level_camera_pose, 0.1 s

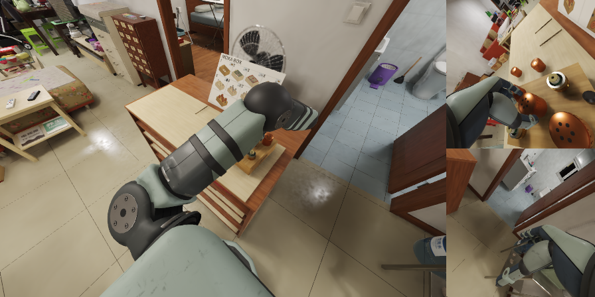R 535 329 -174, 1 100 0, 71 -1 70, 81, tips 13 -10 103, 18 89 104, 3 90 105, -11 90 102. L 133 489 443, 1 100 0, 97 -1 -23, 32, tips 13 -9 104, 12 -69 105, 6 -36 62, -8 -34 55. Base. Head 43 52. Camera 617, 0 79 62, 100 0 0
R634582206501600500571499570081t500500500i500500500m500500500r500500500 L533622361501600500597499477032t500500500i500500500m500500500r500500500 B500500500 E500500

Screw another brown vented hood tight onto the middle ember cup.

L534624361500600500597500477026t500496500i500505500r500500499
